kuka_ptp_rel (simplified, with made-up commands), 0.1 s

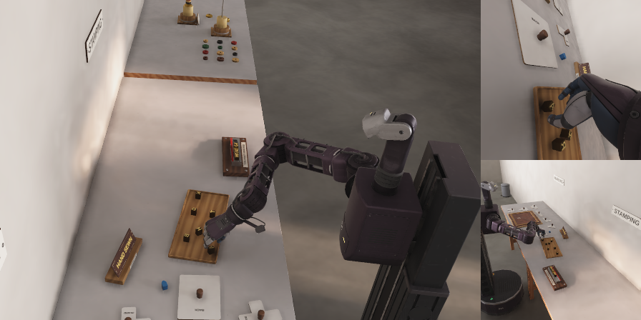R joints 75 40 -91 120 35 -70 42, 491 -57 826, 23 -25 -94, 75 66 2, 21, tips 13 16 104, 13 63 105, 5 36 62, -8 34 55, -18 33 50. Torso joints 577. Base. Camera 427 1104 1983, 1 -81 -58, -99 -7 9

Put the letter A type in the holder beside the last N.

PTP_REL {A1 -0.57, A2 -0.37, A3 -0.19, A4 -0.73, A5 -0.65, A6 0.44, A7 0.02}
GRIP(16.9)
SET_thumb({thumb_x 0.1, thumb_y 4.9, thumb_z 0.0})
SET_index({index_x -0.1, index_y -5.6, index_z 0.3})
